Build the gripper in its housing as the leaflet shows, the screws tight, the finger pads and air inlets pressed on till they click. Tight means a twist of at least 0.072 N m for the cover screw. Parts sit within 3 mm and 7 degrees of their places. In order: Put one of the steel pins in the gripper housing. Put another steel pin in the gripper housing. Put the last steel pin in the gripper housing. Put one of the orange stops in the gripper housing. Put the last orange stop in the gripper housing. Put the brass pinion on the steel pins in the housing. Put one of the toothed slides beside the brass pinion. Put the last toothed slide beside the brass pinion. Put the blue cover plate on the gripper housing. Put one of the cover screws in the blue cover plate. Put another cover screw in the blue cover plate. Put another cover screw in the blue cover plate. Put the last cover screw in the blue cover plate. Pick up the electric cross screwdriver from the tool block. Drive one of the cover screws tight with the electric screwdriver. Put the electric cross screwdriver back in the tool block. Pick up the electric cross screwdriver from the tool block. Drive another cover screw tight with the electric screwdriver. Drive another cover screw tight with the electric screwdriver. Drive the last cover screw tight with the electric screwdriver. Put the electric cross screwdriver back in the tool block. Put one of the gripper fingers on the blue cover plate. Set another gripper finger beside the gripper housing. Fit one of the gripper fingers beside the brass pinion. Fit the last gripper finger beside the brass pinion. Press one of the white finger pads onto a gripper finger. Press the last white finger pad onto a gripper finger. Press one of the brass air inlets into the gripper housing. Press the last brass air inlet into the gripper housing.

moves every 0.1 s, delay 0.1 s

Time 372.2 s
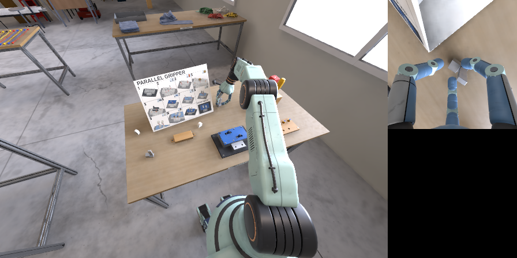C554 R545657418471595489565528571036t500474647i522513647m477513646e554577340

R500509500
hold
hold
hold
Rt500512500i490494500m510494500
hold
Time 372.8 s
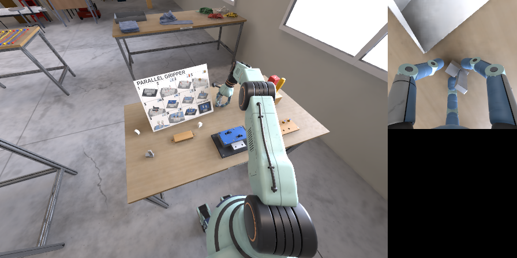C554 R545660418471595489565528571035t500475647i522513647m478513646e554578341

Rt500512500i489494500m510494500
Rt500501499i498499499m502499499
Rt500503497i494497496m506498496
Rt500505496i491496494m509496494
Rt500505497
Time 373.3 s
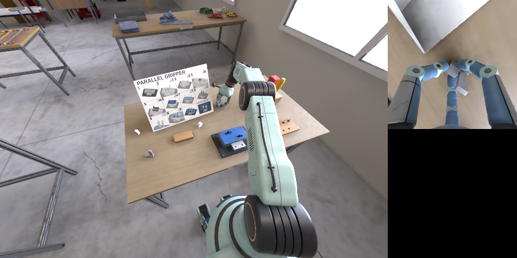C554 R545660418471595489565528571018t500484646i516508647m484509646e554578340

Rt500504498m508497496
hold
hold
R500497500
R500492500i492497496
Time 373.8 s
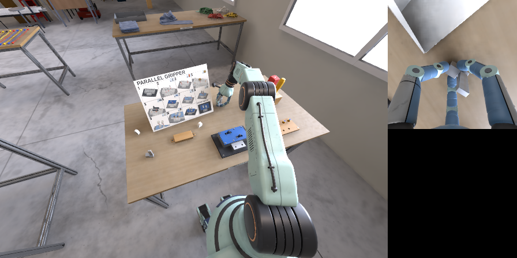C554 R545659417471595489565528571018t500485645i516508646m484508646e554578340

R500484496500504500500
R501476489500510500500
R502471479500519500500t500502499m509498496
R503470467500529500500
R503473459500535500500i491497496
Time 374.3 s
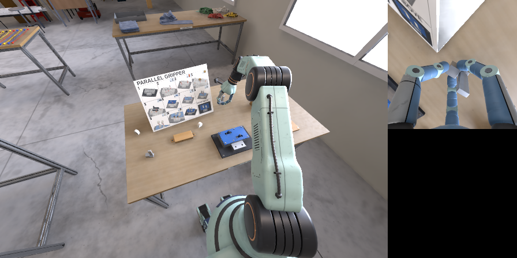C554 R545647409469595499582527550018t500485645i516508646m484508646e554553330

R503478456500537500500
R503482456499538500500
R503485457499537500500
R503488457499537500500i491498496
R502489456499538500500
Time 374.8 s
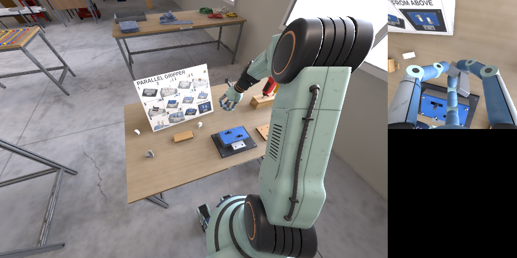C554 R547637386476595521594528483018t500485645i516508646m484508646e550524305

R502490457498538500500
R502491457498537500500
R502493458499537499500
R501494459499537499500
R501496462499534500500m509499496
